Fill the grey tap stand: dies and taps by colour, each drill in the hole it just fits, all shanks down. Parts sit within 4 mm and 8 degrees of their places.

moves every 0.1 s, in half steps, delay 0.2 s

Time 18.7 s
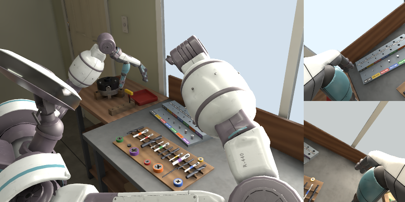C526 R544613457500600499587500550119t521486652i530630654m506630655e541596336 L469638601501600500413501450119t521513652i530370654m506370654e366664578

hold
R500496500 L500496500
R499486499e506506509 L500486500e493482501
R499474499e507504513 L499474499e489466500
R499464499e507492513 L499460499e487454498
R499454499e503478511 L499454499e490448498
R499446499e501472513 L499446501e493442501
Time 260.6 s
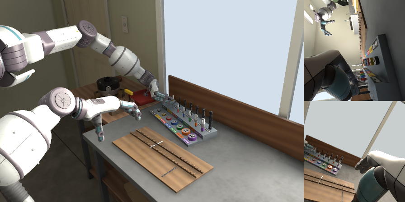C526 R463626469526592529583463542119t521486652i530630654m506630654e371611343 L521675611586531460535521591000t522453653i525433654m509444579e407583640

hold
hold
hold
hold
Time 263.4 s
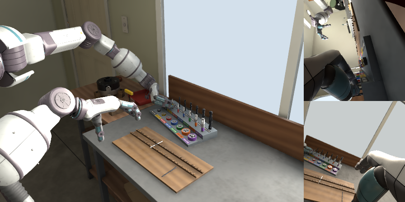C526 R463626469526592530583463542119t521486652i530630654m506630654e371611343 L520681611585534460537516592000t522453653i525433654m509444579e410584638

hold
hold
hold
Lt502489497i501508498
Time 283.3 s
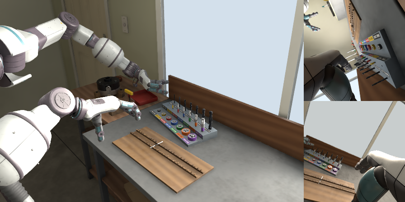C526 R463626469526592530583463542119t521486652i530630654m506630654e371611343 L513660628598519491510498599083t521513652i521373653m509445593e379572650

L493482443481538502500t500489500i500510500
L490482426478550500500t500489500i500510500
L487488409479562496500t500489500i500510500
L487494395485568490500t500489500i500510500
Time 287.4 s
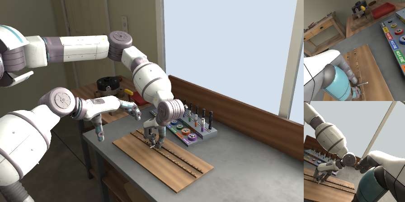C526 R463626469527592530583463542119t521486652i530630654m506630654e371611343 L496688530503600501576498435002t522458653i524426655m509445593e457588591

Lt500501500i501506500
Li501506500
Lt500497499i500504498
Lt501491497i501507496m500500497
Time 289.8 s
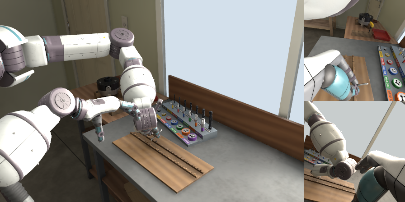C526 R463626469527592530583463542119t521486652i530630654m506630654e371611343 L497676535546583531578479442000t521452653i525433654m509445580e455582596

L523478583443462525500
L522482587446456524500
L522486591449452522500
L521490593451450518500
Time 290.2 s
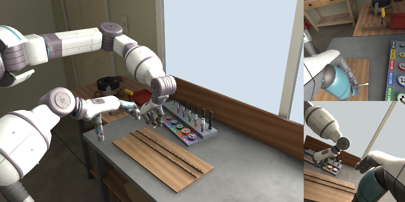C526 R463626469527592530583463542119t521486652i530630654m506630654e371611343 L500671552523597501595477478000t521452652i525433654m509445580e439581616

L520492595454448515500
L519492597457444514500
L516492597460442509500
L516494597462440505500
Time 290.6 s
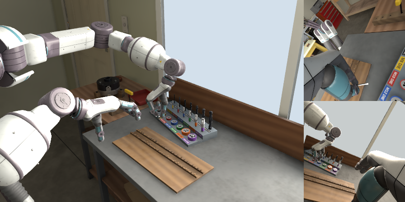C526 R463626469527592530583463542119t521486652i530630654m506630654e371611343 L503669568516596478598487515000t521452652i525433654m509445580e427581627

L514492598462438499500
L513492596464438496500
L509494594466438488500
L508498591467438481500
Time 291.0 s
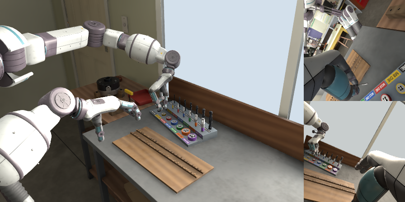C526 R463626469526592530583463542119t521486652i530630654m506630654e371611343 L507667587526589462583500556000t521452652i525433654m509445580e414580637

Re500502500 L507502589470440476500e412490543
L507504584470444474500t503489496m500499499
L506508577470448470500
L504514573473452469500
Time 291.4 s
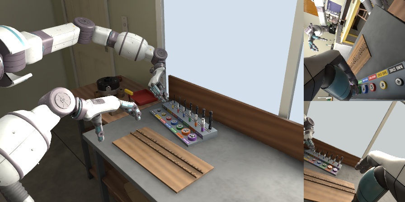C526 R463626469527592530583463542119t521486652i530630654m506630654e371611343 L511665605553574460553507584000t521452652i525433654m509445580e398578645

L503522557478462471500
L503528544483470476500
L502528528489478481500
L501526516493486487500
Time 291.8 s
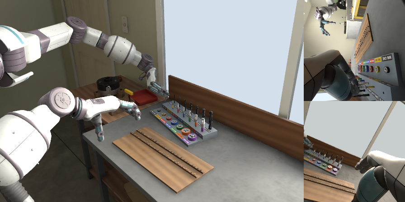C526 R463626469527592530583463542119t521486652i530630654m506630654e371611343 L513668621579553469526517595000t521452652i525433654m509444579e389578648

L501520507496492491500
L499516502
hold
hold
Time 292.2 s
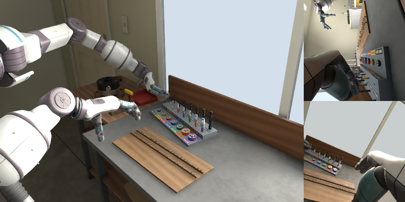C526 R463626469526592529583463542119t521486652i530630654m506630654e371611343 L514672624585546473520519596000t521452652i525433654m509444579e389580648

hold
L500500500
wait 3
L501506498496500494500
L500510500495500488500
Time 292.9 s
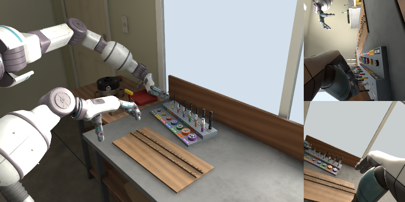C526 R463626469526592530583463542119t521486652i530630654m506630654e371611343 L514672623585546473520519596000t521452652i525433654m509444579e390580648

L500512500493500487500
L500512500493500487500
L501512498494500486500
L500510500494498486500
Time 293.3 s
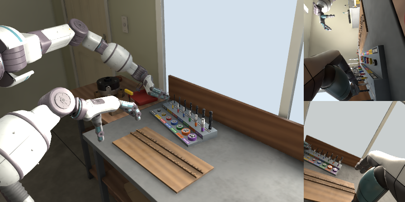C526 R463626469526592529583463542119t521486652i530630654m506630654e371611343 L514673623588539472522521595000t521452652i525433654m509444579e393581646

L500506500e523498494
Le513496495
L498502499500500500500
L500500500
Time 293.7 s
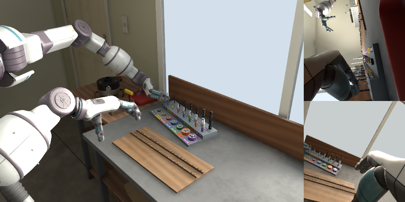C526 R463626469527592529583463542119t521486652i530630654m506630654e371611343 L514675623590531471523523595000t521452652i525433654m509444579e397581645

hold
hold
hold
L500498500503500499500
L500498500504500497500
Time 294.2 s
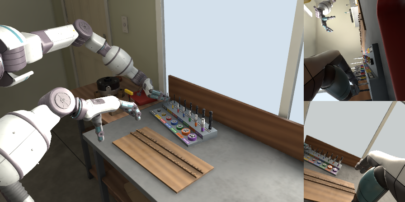C526 R463626469526592530583463542119t521486652i530630654m506630654e371611343 L514675623590531471523523595000t521452652i525433654m509444579e397581645

L500500500
hold
L500504500
L500504500e513494497
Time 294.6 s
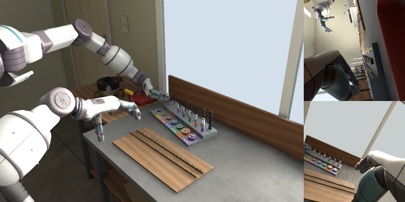C526 R463626469527592530583463542119t521486652i530630654m506630654e371611343 L514675623591531471523521595000t521452652i525433654m509444579e397581645

L500504500t503489497i501510497
L500504500
L500504500
L500504500
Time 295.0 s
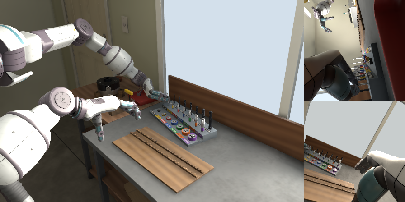C526 R463626469526592530583463542119t521486652i530630654m506630654e371611343 L514676623591531471523521595000t522452652i525433655m509444579e399581644

L500506500502500501500
L500510500
L500510500502500501500
L500512500503500504500
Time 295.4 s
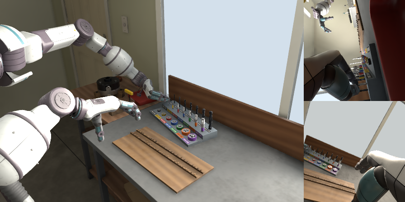C526 R463626469526592530583463542119t521486652i530630654m506630654e371611343 L514677623591531472523520595000t522452653i525433655m509444579e399581644

L500510500
L500510500503500504500
L500510500
L502510501503500504500
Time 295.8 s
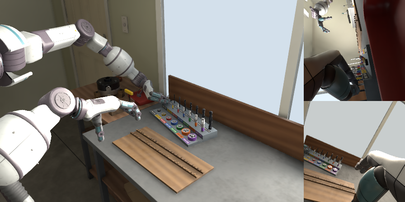C526 R463626469526592530583463542119t521486652i530630654m506630654e371611343 L514679623590533472523519595000t522452653i525433655m509444579e400581643

L500512500
L501510498504500502500
L501506498502500501500
hold
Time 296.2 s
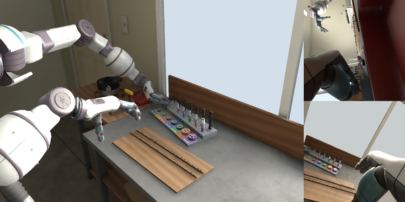C526 R463626469526592530583463542119t521486652i530630654m506630654e371611343 L514682623589535473522518596000t522452653i525433655m509444579e402581643

hold
L500500500
Lt502492497i502508497
Lt501497499i501503499
Lt500501500i500499500
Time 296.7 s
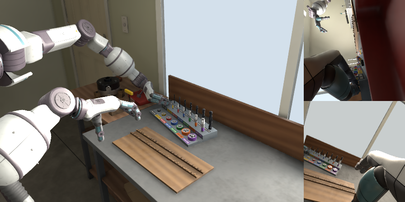C526 R463626469526592530583463542119t521486652i530630654m506630654e371611343 L514682623589536473522518596000t522452652i525433655m509444579e402581643

hold
Lt500501500i499499500
Lt500501500
Lt500503500i499497500
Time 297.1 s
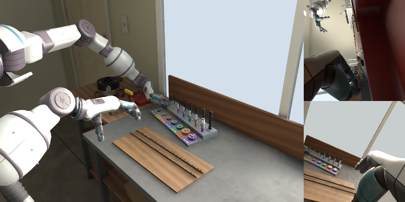C526 R463626469526592530583463542119t521486652i530630654m506630654e371611343 L514682623589536473522518596000t521454653i525431655m509444579e402581643

Lt500505500i499495500
Lt500504500
Lt500502500i499496500m500502504
L496498500i500498500m500501504
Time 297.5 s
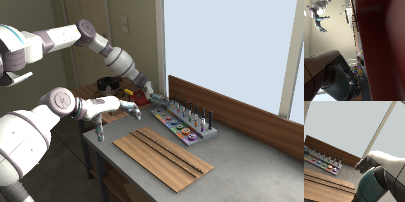C526 R463626469526592530583463542119t521486652i530630654m506630654e371611343 L514682623589536473522518596002t521458653i524427655m509444579e402581643

L479488505m500500507
Re500500500 L460472514t500502501i500498500m500500505e454476522
L438452521t500505501i499495500m500503506
L426436523t500508501i499492500m500502505
